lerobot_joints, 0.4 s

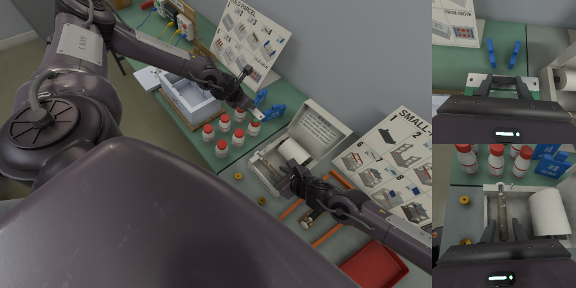R joints 66 29 -115 94 -12 -17 -125, 450 48 80, 29 57 -77, 96 -20 21, 36. L joints 86 64 -122 98 -15 -19 -78, 584 301 166, 63 -14 -76, -21 -98 0, 49. Torso joints 873. Base. Camera 106 46 766, 36 33 -87, 67 -75 0
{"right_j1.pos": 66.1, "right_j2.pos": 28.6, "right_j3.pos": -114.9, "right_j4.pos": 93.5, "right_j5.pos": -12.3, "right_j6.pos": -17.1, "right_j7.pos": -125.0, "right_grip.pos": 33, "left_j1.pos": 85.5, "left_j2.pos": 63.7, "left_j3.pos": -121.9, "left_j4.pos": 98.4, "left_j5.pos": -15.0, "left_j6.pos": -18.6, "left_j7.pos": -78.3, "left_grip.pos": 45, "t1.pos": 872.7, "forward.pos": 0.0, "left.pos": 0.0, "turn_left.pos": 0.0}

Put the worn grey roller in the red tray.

{"right_j1.pos": 64.0, "right_j2.pos": 27.4, "right_j3.pos": -115.6, "right_j4.pos": 90.6, "right_j5.pos": -9.8, "right_j6.pos": -16.5, "right_j7.pos": -126.3, "right_grip.pos": 33, "left_j1.pos": 85.6, "left_j2.pos": 63.7, "left_j3.pos": -121.9, "left_j4.pos": 98.4, "left_j5.pos": -14.9, "left_j6.pos": -18.6, "left_j7.pos": -78.4, "left_grip.pos": 36, "t1.pos": 872.7, "forward.pos": -0.1, "left.pos": -0.1, "turn_left.pos": 0.0}
